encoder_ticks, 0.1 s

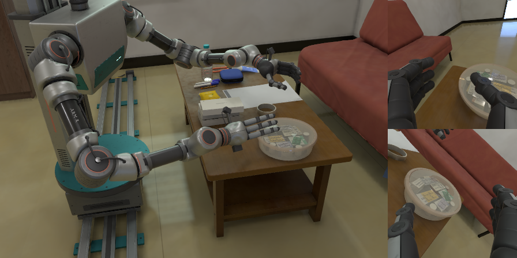R joints 39 38 -65 93 5 -4 95, 710 -106 558, 69 70 -18, 61 -43 67, 126, tips 0 -75 145, 23 74 147, 0 74 147, -23 74 147. L joints 41 29 -40 90 48 -29 75, 805 166 620, 78 -58 -23, -62 -75 -24, 61, tips 0 40 145, 23 -38 147, 0 -38 147, -23 -38 147. Torso joints 327. Base. Camera 763 -1158 1226, -22 81 -54, 97 24 -5
2495,2485,1314,3107,2102,2002,3128,126,0,-75,145,23,74,147,0,74,147,-23,74,147,2514,2374,1590,3072,2590,1723,2900,61,0,40,145,23,-38,147,0,-38,147,-23,-38,147,327,0,0,2048

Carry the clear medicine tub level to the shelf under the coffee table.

2543,2485,1261,3109,2184,1964,3191,126,0,-75,145,23,74,147,0,74,147,-23,74,147,2514,2322,1642,3033,2621,1658,3029,61,0,40,145,23,-39,147,0,-39,147,-23,-39,147,328,0,0,2048
